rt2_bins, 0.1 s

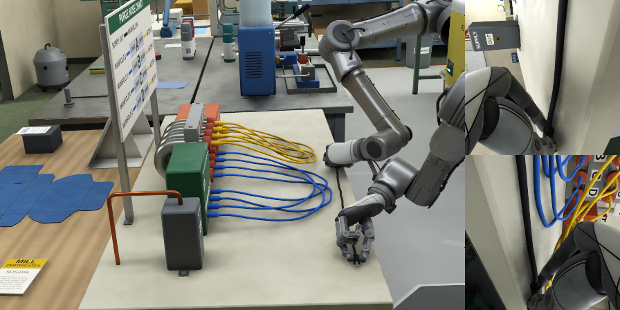R 457 -32 13, -5 -82 -57, 99 -9 4, 4, tips 16 34 135, 17 63 136, 7 47 80, -11 43 71. L 489 493 13, 7 82 -57, -100 6 -4, 1, tips 16 -37 134, 17 -62 134, 7 -47 79, -11 -43 70. Base. Camera 703 1627 724, 4 -93 -37, -100 -2 -5

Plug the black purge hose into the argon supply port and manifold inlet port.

0 128 128 130 128 128 128 255 127 129 127 128 126 127 128 128 128 128 128 128 129 128 130 128 128 128 255 129 128 128 128 127 128 128 128 128 128 128 127 128 128 128
